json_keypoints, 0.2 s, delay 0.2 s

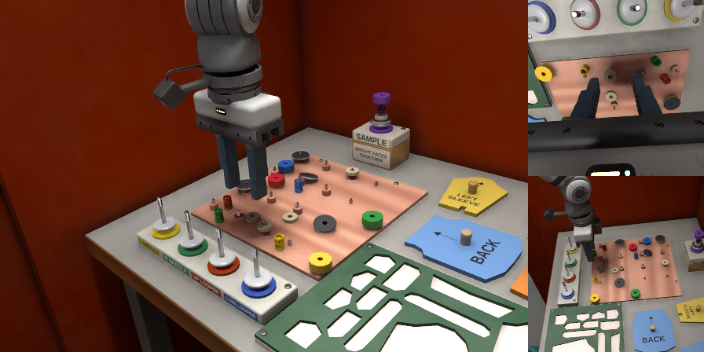R 533 -66 82, 0 0 -100, 52 85 0, 41. Base. Camera 7 -243 368, 86 25 -45, 23 -97 -9
{"arm": {"points": [533.1, -66.5, 202.3, 517.0, -92.0, 82.3, 548.7, -40.3, 82.3]}, "base": [0.0, 0.0, 0.000]}

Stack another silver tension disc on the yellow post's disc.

{"arm": {"points": [621.8, -36.9, 188.4, 606.3, -62.3, 68.2, 638.1, -10.6, 68.6]}, "base": [0.0, 0.0, 0.001]}
